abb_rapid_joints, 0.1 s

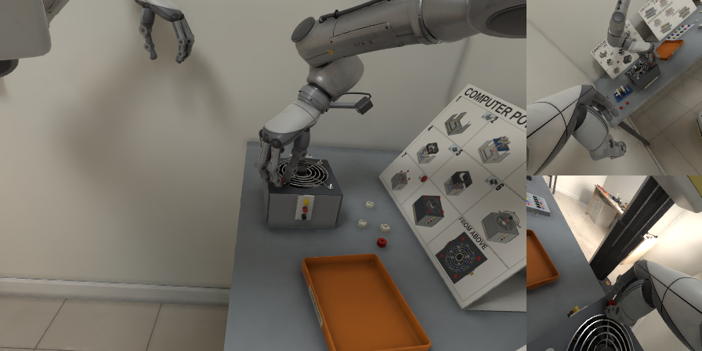R joints 65 44 -85 101 113 -75 -103, 466 -135 109, -4 3 -100, -95 30 4, 10, tips 16 37 134, 25 62 135, 7 64 134, -11 46 60. L joints 15 39 -4 133 65 -94 -9, 503 257 270, 0 0 -100, -56 83 0, 49, tips 13 -18 134, 25 -84 135, 6 -84 135, -11 -84 131. Torso joints 850. Base. Camera -1 -447 438, 69 52 -50, 63 -77 7
T_ROB_R: MoveAbsJ [64.7,43.7,-85.3,100.5,112.7,-74.5,-102.9], vmax, fine, tool0;
T_ROB_R: g_MoveTo 9.6;
T_ROB_R: Set_thumb [16.3,36.9,134.4];
T_ROB_R: Set_index [25.5,61.6,134.8];
T_ROB_R: Set_middle [6.9,63.8,134.3];
T_ROB_R: Set_ring [-10.7,46.5,59.9];
T_ROB_L: MoveAbsJ [14.5,39.4,-4.1,133.4,64.9,-94.1,-9.3], vmax, fine, tool0;
T_ROB_L: g_MoveTo 49.2;
T_ROB_L: Set_thumb [13.3,-18.5,134.0];
T_ROB_L: Set_index [24.8,-83.9,135.5];
T_ROB_L: Set_middle [6.4,-83.8,135.2];
T_ROB_L: Set_ring [-11.3,-84.4,131.3];
Set_torso [849.5];
Set_base [0.0,0.0,0.0];

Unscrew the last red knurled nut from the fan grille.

T_ROB_R: MoveAbsJ [68.0,37.1,-88.5,98.7,108.8,-86.8,-117.6], vmax, fine, tool0;
T_ROB_R: g_MoveTo 0.0;
T_ROB_R: Set_thumb [16.9,46.6,131.2];
T_ROB_R: Set_index [24.9,58.9,133.6];
T_ROB_R: Set_middle [6.9,60.1,133.0];
T_ROB_R: Set_ring [-10.6,45.7,60.5];
T_ROB_L: MoveAbsJ [14.5,39.4,-4.0,133.5,64.9,-94.1,-9.2], vmax, fine, tool0;
T_ROB_L: g_MoveTo 49.4;
T_ROB_L: Set_thumb [13.1,-18.2,134.0];
T_ROB_L: Set_index [24.7,-83.9,135.2];
T_ROB_L: Set_middle [6.8,-83.8,135.3];
T_ROB_L: Set_ring [-11.3,-83.9,131.3];
Set_base [0.0,0.1,0.0];
